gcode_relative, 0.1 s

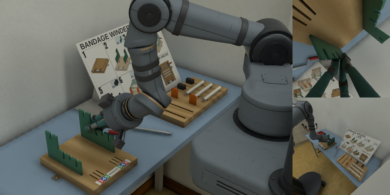R 592 20 79, 80 0 -60, -1 100 -1, 11. Base. Camera -183 723 766, 54 -68 -49, -78 -62 0

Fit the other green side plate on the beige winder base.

G91 G1 X-0.5 Y-0.1 Z-3.5 A0.0 B0.0 C0.0 S0.0
